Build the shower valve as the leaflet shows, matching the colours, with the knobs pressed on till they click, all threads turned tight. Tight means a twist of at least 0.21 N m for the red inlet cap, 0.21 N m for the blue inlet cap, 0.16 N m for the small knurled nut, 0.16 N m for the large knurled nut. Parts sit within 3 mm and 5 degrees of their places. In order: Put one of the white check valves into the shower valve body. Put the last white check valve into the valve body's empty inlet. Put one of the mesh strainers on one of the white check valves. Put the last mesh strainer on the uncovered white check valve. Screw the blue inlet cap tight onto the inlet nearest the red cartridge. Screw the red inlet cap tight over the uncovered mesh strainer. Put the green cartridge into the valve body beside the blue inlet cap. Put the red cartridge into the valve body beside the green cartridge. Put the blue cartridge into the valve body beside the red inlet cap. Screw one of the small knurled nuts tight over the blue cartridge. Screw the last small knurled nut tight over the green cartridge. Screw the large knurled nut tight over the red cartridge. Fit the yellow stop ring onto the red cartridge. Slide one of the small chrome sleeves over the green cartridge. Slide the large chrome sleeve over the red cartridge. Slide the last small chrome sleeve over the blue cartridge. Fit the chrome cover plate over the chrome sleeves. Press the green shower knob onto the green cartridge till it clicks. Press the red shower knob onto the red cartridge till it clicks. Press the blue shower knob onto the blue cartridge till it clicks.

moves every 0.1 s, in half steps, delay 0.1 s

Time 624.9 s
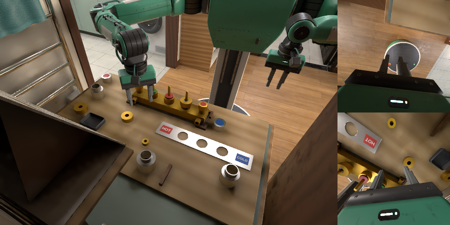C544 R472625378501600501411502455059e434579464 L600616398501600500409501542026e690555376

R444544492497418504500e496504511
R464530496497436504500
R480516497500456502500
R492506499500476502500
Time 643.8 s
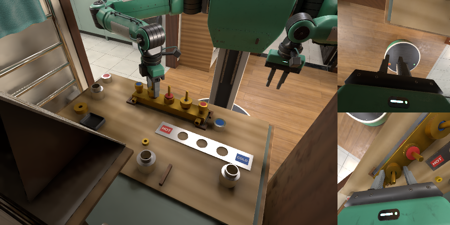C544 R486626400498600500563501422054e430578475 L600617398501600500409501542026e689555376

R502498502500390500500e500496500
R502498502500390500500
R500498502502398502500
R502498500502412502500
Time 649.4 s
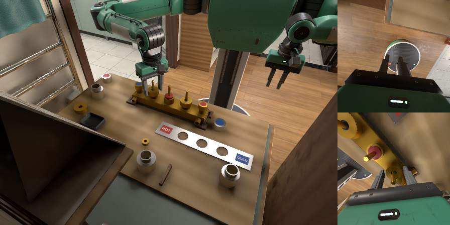C544 R486626400499600499430499428055e430579475 L600616398501600500409501542026e689555376

R502498500502384502500
R502498500502384502500e499490496
R502498502500386502500
R502496502500386500500
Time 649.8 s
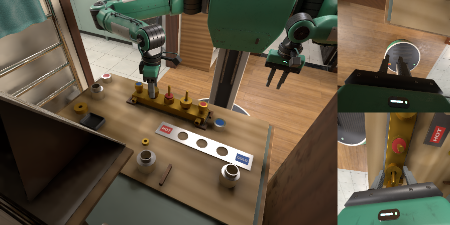C544 R486626400498600500512500401055e430578475 L600617398501600500409501542026e689555376

R500498502502386502500
R500500502502386502500
R502498502502384502500
R502498500502384502500e498490498
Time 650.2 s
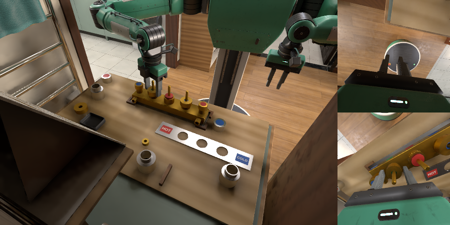C544 R486626400498600500585501447055e430578475 L600616398501600500409501542026e690555376

R502498500500388500500
R502498502500396500500
R502498502502408502500
R502498500502446502500
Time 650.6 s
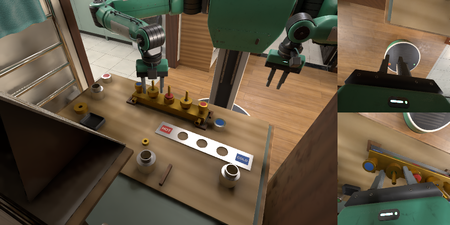C544 R486626400498600499597502526055e430577475 L600616398501600500409501542026e690555376

R502498500500482500500
hold
hold
R502498502500506500482
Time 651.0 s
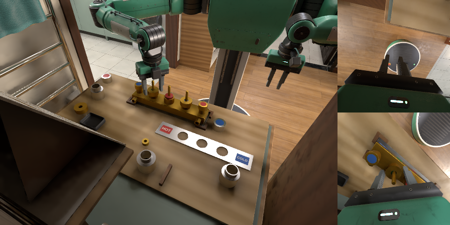C544 R486626400498600499591502541055e430577475 L600617398501600500409501542026e690555376

R502498502500516500500
R500498502500546500500
R502498502498578500500
R502498502498598500500
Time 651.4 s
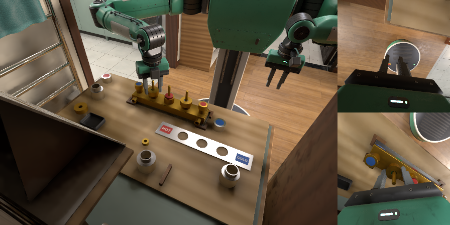C544 R486626400498600500599502517043e430578475 L600617398501600500409501542026e690555376

R502498502498608498493e503502496
R502498502498612498500
R502498502498614498500
R502498502498614500500e501500496
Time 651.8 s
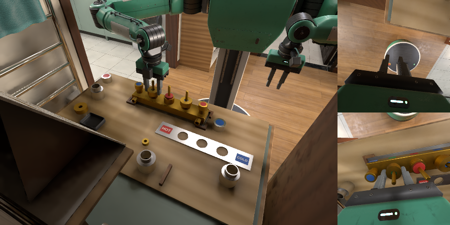C544 R486626400498600500579501438043e430579475 L600617398501600500409501542026e690555376

R502498502498614500500
R502498502498614498500
R502498502498614498500
R502498502498612498500
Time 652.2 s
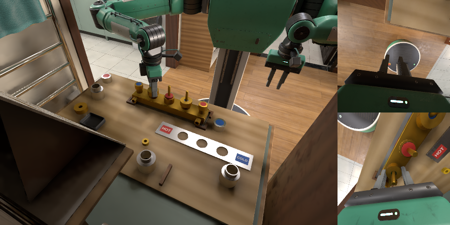C544 R486627400499600500502500400043e430579475 L600617398501600500409501542026e689555376

R502498502498612500500e501498496
R502498502498614500500
R502498502498614500500
R502498502498614500500
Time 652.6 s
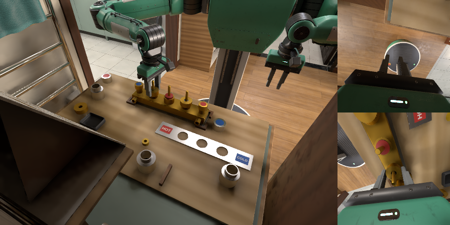C544 R486627400499600500425499434043e431580475 L600617398501600500409501542026e689555376

R502498502498614500500
R502498502498614500500
R502498502498614500500e500500498
R502498502498612500500
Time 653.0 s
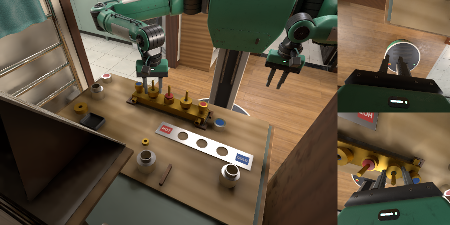C544 R486627400499600499401499516043e431581475 L600616398501600500409501542026e689555376

R502498502498612500500
R502498502500614498500
R502498502500612498500
R502498502498604500500e500504498
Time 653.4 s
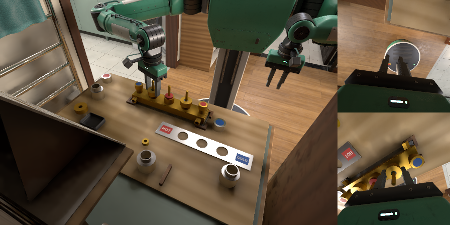C544 R486627400499600499448500585043e431582475 L600617398501600500409501542026e689555376

R502498502498590500500
R500498502500556500500
hold
R502498502500504500500
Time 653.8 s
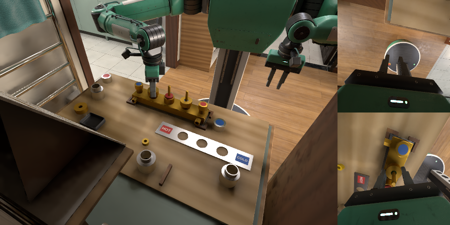C544 R486627400498600499499501600043e431583475 L600616398501600500409501542026e689555376

hold
hold
R502498502500518500500
R502498502500534500500
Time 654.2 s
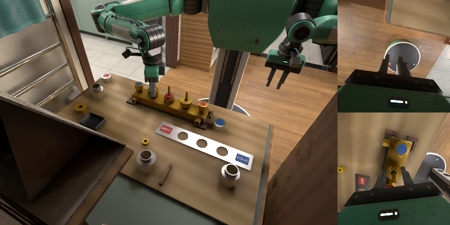C544 R486627400498600499501501600043e431583475 L600617398501600500409501542026e689555376

R500498502500528500500
hold
hold
R502498502500502500511
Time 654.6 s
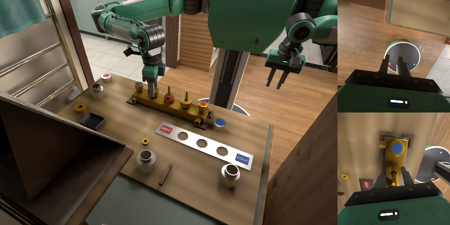C544 R486627400498600499515501599044e431583475 L600617398501600500409501542026e689555376

R502496502
hold
hold
hold
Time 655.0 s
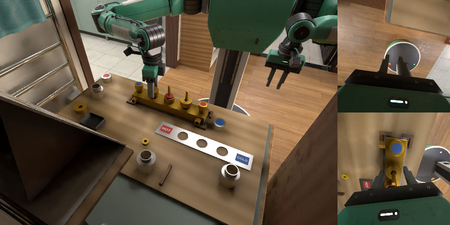C544 R486627400498600499516501599055e431583475 L600616398501600500409501542026e689555376

hold
R500480500500484500500
R500460500500466500500
R496440501500450500500e497472495
R488428500500440500511
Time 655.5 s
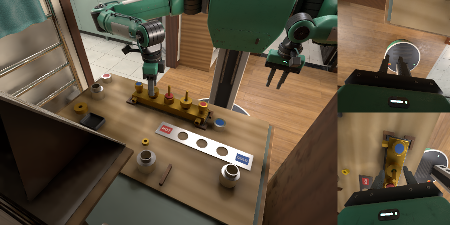C544 R486621400499600499498501600055e431579474 L600617398501600500409501542026e689555376

R474436498500436500500
R457456492500436500500
R431484488500436500500
R409506484500436500500
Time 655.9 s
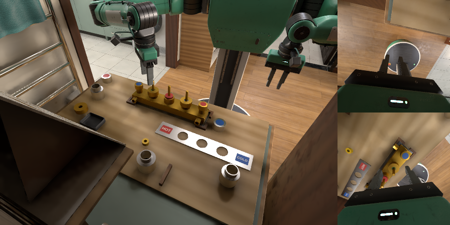C544 R478609398500600499451501587066e429576478 L600616398501600500409501542026e690555376

R395520484500436502500
R392526481500436502500
R390532481500436502500
R390534481500436502500e498498510
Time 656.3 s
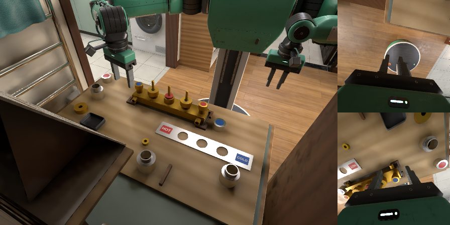C544 R454614394501600499416501553066e428576484 L600616398501600500409501542026e690555376

R389532483500436502500
R392532481500436502500
R403540483499434504500
R421544486499434504500
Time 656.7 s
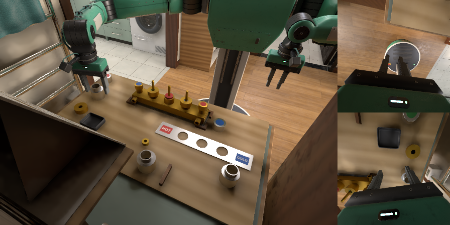C544 R429622390502600500400502506066e428577484 L600616398501600500409501542026e690555376

R439542489499436504500
R455534492498438502500
R472524495498450502500
R484514497499466504500
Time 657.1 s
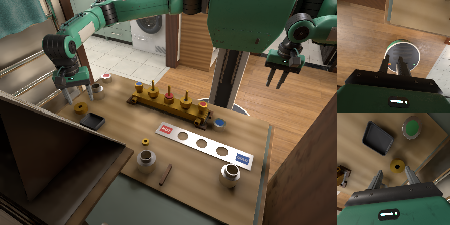C544 R416631388501600500408501460066e429579481 L600616398501600500409501542026e689555376

R494504499500484502500
hold
R502498500500500502500
hold
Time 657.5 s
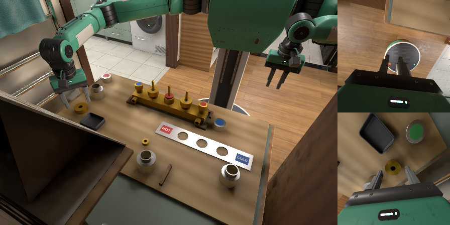C544 R415633388501600500413501450066e429580481 L600616398501600500409501542026e690555376

R504496501
hold
hold
hold
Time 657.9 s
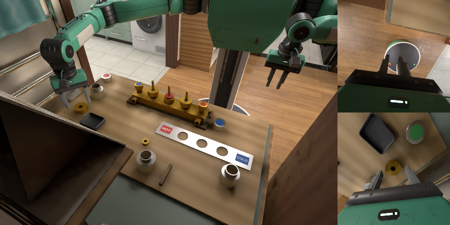C544 R415633388500600500413500450066e429580481 L600616398501600500409501542026e690555376

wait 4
R504510501
R506524503
R506526503
R504518503e501502494
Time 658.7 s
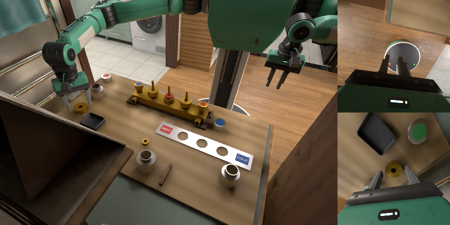C544 R416637388500600500413500450066e429581481 L600616398501600500409501542026e689555376

R502508500e501500494
R502498500500500500500e501498494
R502498502
R502496502500500500478
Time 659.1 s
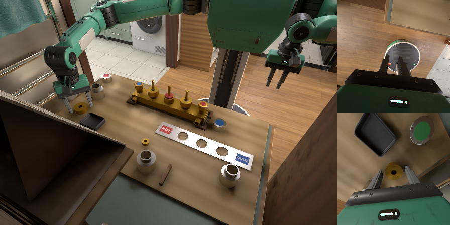C544 R416639388500600501413500450066e429580481 L600616398501600500409501542026e690555376

R502498502
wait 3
R502498500500500500493
hold
R502498500500500500504
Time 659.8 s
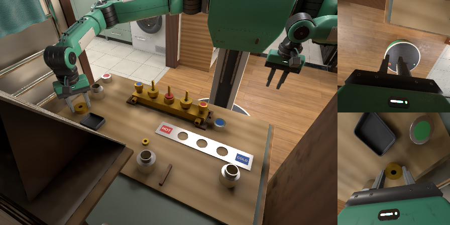C544 R415639388500600501413501450049e429580481 L600616398501600500409501542026e689555376

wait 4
R508480501
R520460503500494500500
R552448505500470500500
R586444507500442500500
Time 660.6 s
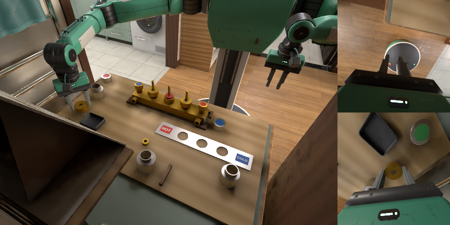C544 R419633388500600501416501446049e429579482 L600617398501600500409501542026e690555376

R608446509500416502500
R618448508500398500500
R622450509502390500500e504490478
R622450509502388500500e505488468
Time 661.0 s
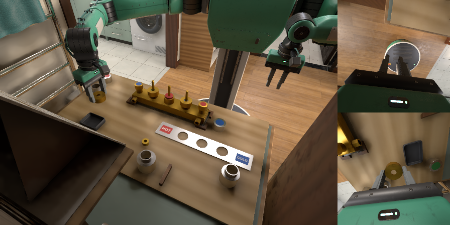C544 R442622389500600500468500405049e429577481 L600616398501600500409501542026e690555376

R624450509502386500500e506486463
R624452509502386498500
R624452509502388498500
R622458509500388500500
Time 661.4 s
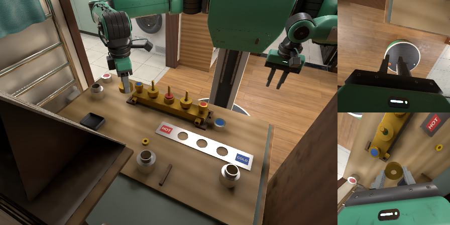C544 R469612391499600501552502415049e431574472 L600616398501600500409501542026e689555376

R618472508500388500500
R610488507502388500500e526500433
R592500506502388500500e524502443
R570504506500394500500e514484464
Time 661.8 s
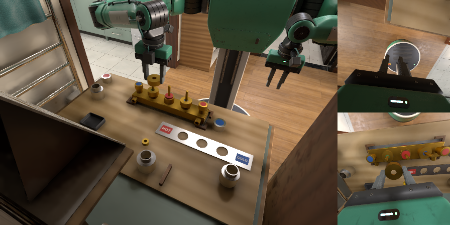C544 R494607392498600501599503485049e435574459 L600616398501600500409501542026e689555376

R544508504500416498500e510480477
R522510502500442500500e501494492
R510508502498470500500
hold
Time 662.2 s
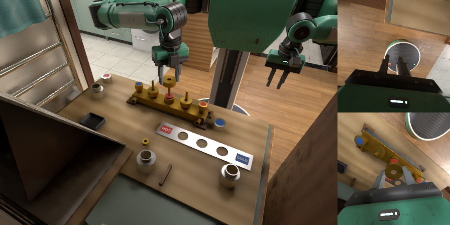C544 R502609392498600500591502541049e437572456 L600617398501600500409501542026e689555376

hold
R500498502500500500500
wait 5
R500498502
hold
R502498502
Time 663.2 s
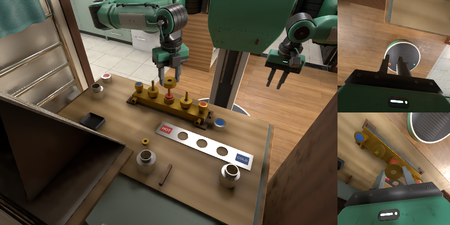C544 R502610392498600499591502542049e436572457 L600617398501600500409501542026e690555376

hold
R502498502
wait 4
R502516502
R502534502e499510504
R500546502e499512506
